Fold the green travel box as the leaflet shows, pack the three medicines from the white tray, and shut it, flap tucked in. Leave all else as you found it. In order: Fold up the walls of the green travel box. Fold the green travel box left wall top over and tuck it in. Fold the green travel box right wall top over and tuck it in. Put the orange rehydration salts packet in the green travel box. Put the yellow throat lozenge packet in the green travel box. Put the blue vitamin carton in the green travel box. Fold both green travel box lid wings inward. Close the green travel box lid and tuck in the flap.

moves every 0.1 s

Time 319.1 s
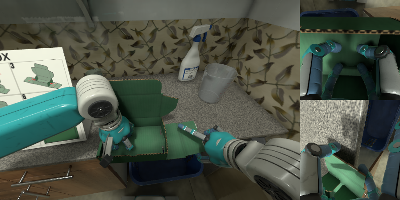C544 R544588291489582557443542429047t500470623i592500612m500531623r410500614e591544202 L478591293505600505433507426039t500524624i528500623m500472623r472500623e413537255 E500545

R497479504487499510500
R494480504486500511500m500498500
R491481503486502510500
R489482502485504509500
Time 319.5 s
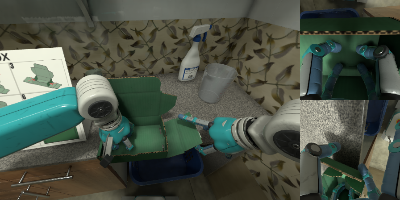C544 R540580291477589539437517424046t500470623i592500612m500530623r410500614e593544210 L478591293505600505433507426037t500522624i528500623m500472623r472500623e413537254 E500545

R488484502484505508500m500498499
R487486502485506507500e481505520
R486487502485507507500e478504518
R485489501485508506500e478503518
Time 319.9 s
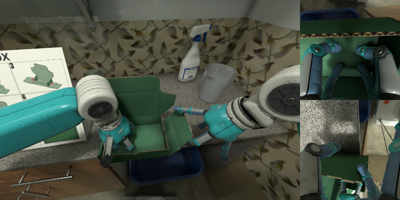C544 R534574291469593521430493429045t500470623i592500612m500529623r410500614e586546219 L478592293505600505433507426036t500521623i528500623m500472623r472500623e413537254 E500545

R485491501486507505500e479502517
R490494501491505503500
Rm500501500
hold
hold
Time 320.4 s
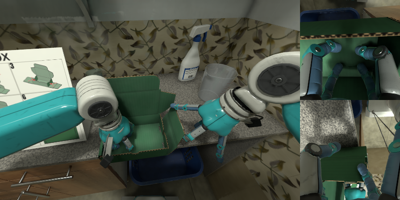C544 R531573291467593513426483435046t500470623i592500612m500529623r410500614e580547224 L478592293505600506433507426035t500521623i528500623m500472623r472500623e413537254 E500545

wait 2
Rm500500501 L500509499
R500500501499500501500 L500510499
R501502506498498502500 L500511499
R500502512496497503500
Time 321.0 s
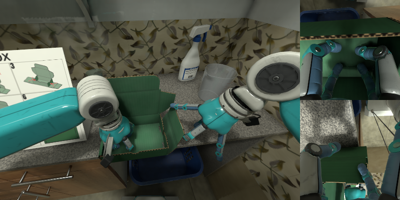C544 R531573293465593511428480434046t500470623i592500612m500529624r410500614e581546225 L478592293504600505433507426035t500520623i528500623m500472623r472500623e413537255 E500545

R497500512497499503500
R493498508499501501500r495500496
R488495503501504498500m500501500
R484493499503506497500r494500495
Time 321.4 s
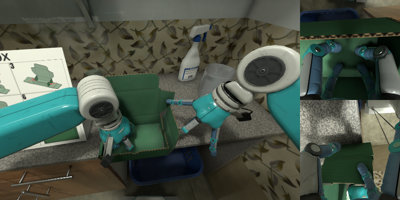C544 R528572295465593511426480436045t500470623i592500612m500529624r408500612e578546229 L478592293504600505433507426035t500520623i528500623m500472623r472500623e413537255 E500545

R482494497504509496500r495500495
R482496496504512496500m500502500
R482498496504514496500r495500495e480502487
R483499496504513497500e479502487
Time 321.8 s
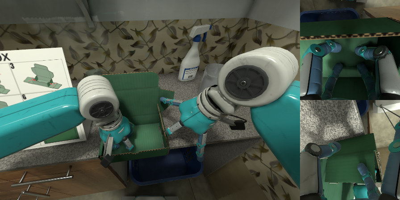C544 R520571293474594523415488449045t500470623i592500612m500529623r407500611e571547225 L478592293504600505433507426035t500520623i528500623m500472623r472500623e413537255 E500545

R489499498503508498500r494500494e488501492
R496499500m500502500r494500494
R499499501m500503500r494500494
Rr494500493
R498500501500501500500m500504500r494500493
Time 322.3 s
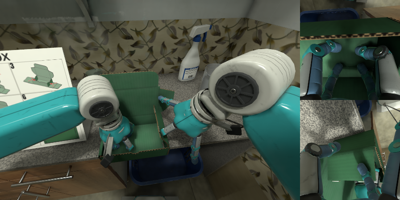C544 R518571293476594526412490453044t500470623i592500612m500528623r404500609e568547223 L478592293504600505433507426035t500520623i528500623m500472623r472500623e413537255 E500545

R492503499503507498500r494500493
R485506497505514496500r493500491
R483509495506517496500m500504501r495500493
R484512496506517497500r495500493
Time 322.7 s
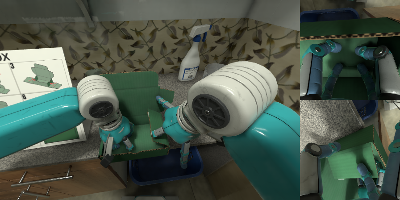C544 R514573292485592536405497469044t500470623i592500612m500528622r401500606e563547219 L478592293504600505433507426035t500520623i528500623m500472623r472500623e413537255 E500545

R487515496504517498500m500506502r496500494
R490518497502516500500r496500494
R495519499501514502500m500506502r498500496
R498519500501512504500m500505502r501500501
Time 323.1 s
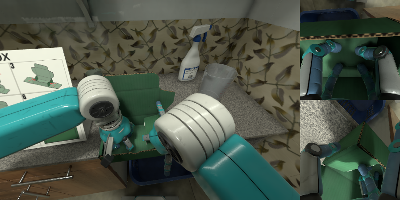C544 R509580290494590542400497492048t500470623i592500612m500531623r400500605e557546213 L478592293504600505433507426035t500520623i528500623m500472623r472500623e413537255 E500545

R500512501501507503500r502500502
hold
Rm500499500r501500501
hold
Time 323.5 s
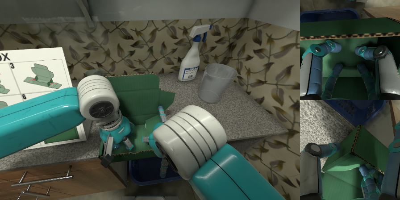C544 R509583290494590543400494498050t500470623i592500612m500534624r404500609e557546211 L478592293504600505433507426035t500520623i528500623m500472623r472500623e413537255 E500545

R501501501499501500500m500498499
R502506503498505502500m500497499
R504511504496509503500m500496499e498500503
R505512505494509502500m500495499e503501511
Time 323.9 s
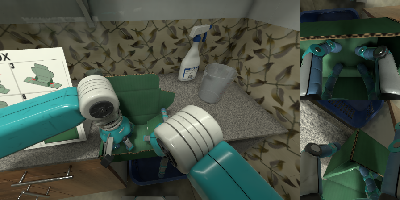C544 R510586291495591540401491507049t500470623i592500612m500533623r404500609e556546212 L478592293504600505433507426035t500520623i528500623m500472623r472500623e413537255 E500545

R506511506493506502500
R505506505496503501500m500495500
hold
Rm500496500
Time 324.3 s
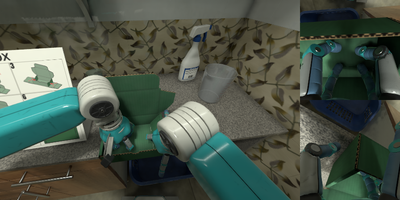C544 R512588292495593536401490512047t500470623i592500612m500531623r404500609e557546215 L478592293504600505433507426035t500520623i528500623m500472623r472500623e413537255 E500545

Rm500496500
Ri502500498m500496499
R500500502499500499500t500508500i504500496m500498500
R500500502498500498500t500506499m500495498r500500499
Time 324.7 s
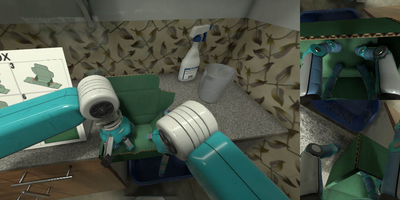C544 R512588292496593535401491512045t500471623i592500612m500530623r404500609e556546215 L478592293504600505433507426035t500520623i528500623m500472623r472500623e413537255 E500545

R500499502497500498500t500505498i503500497m500490497r501500501
R500499502497500498500t500504498i502500498m500488497r501500501e501500510
R500500502497500498500e504501512
R501500502497500498500i502500498r501500500e504500512
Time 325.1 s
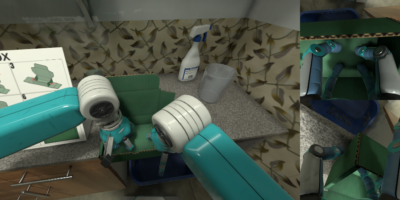C544 R511588292498595531401494512033t500479621i591500613m500525622r406500611e556546219 L478592293504600505433507426035t500520623i528500623m500472623r472500623e413537255 E500545

R501500502498500498500m500492498e502500510
R500503501499500497500t500501500i503500498m500492498e500500506
R500505501499501497500t500501500r502500501
R500506500500501498500t500502500r501500501
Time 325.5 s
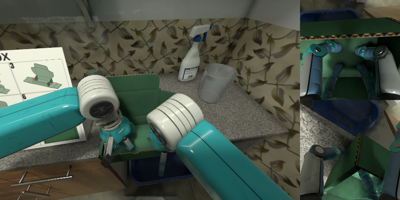C544 R511590293502596530401498513027t500480621i592500612m500520621r408500612e556546222 L478592293504600505433507426035t500520623i528500623m500472623r472500623e413537255 E500545

R500505500m500495499
R501504500500500499500
Rr501500501
hold
hold
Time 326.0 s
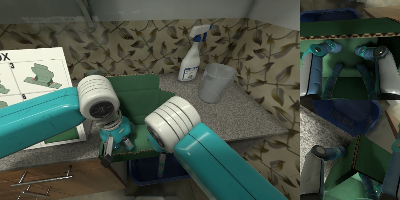C544 R511590292503595530401499513025t500481621i593500611m500519621r409500612e556546222 L478592293504600505433507426035t500520623i528500623m500472623r472500623e413537255 E500545

R502501501499500502500
R503501501499499505500
R504501501499498506500t500502499m500495498
R504501501498498505500t500504499i499500501m500492497r501500501
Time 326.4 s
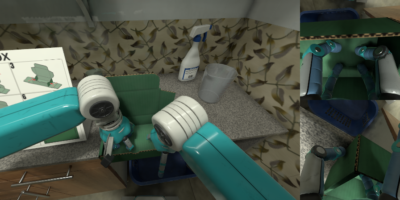C544 R511590292496596529401493511025t500481621i593500611m500520621r409500613e558546221 L478592293504600505433507426035t500520623i528500623m500472623r472500623e413537255 E500545

R504501501499498505500t500504499m500491497
R504500501499498506500t500504499m500489496r502500501
R504500501499498506500t500504499i499500501m500487495r502500501
R504500501499498506500t500505498m500484493r502500501
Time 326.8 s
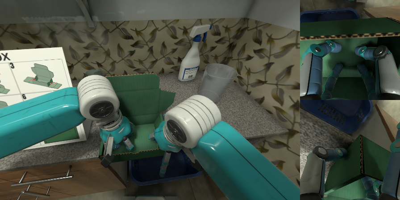C544 R512590293487595528402484508022t500484620i592500612m500519622r411500614e561547219 L478592293504600505433507426035t500520623i528500623m500472623r472500623e413537255 E500545

R504500501499498506500t500505498i499500501m500484493r501500501
R504500501499499506500t500506497m500482491r501500501
Rt500506497i499500501m500480490r502500501
Rt500507497i499500501m500478489r502500501
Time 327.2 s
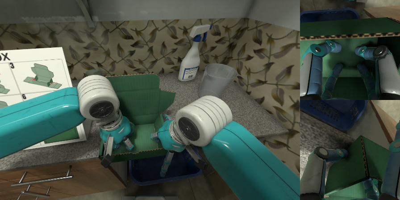C544 R512591292479594526403477507020t500486620i592500613m500520622r412500615e563547218 L478592293504600505433507426035t500520623i528500623m500472623r472500623e413537255 E500545

Rm500477488r502500501
R503499501t500508496i499500501m500476486r501500501
Rm500475485r502500501
Rt500509495i499500501m500474484
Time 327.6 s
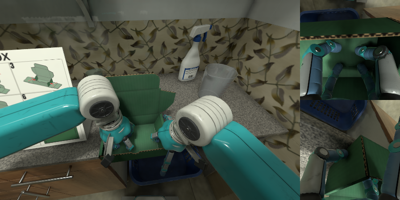C544 R512590292479594526403477507019t500486620i590500614m500519622r414500616e563547218 L478592293504600505433507426035t500520623i528500623m500472623r472500623e413537255 E500545

R503500501500500500500t500510494m500473483r502500501
R502499501499500503500i499500501m500472482r501500501
R502499501499500506500t500511494m500471481r501500501
R501498500499500508500t500513493i499500501m500470480r502500501
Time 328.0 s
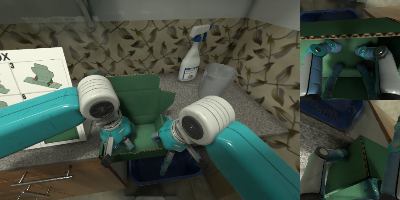C544 R512591292475593525404473507018t500487620i589500614m500518622r416500617e564547218 L478592293504600505433507426035t500520623i528500623m500472623r472500623e413537255 E500545

R500498500499500508500m500469479r502500501
Rt500515492i499500501m500469478r502500501
R499498500500500502500t500516491
Rt500517490i499500501m500473479r502500501
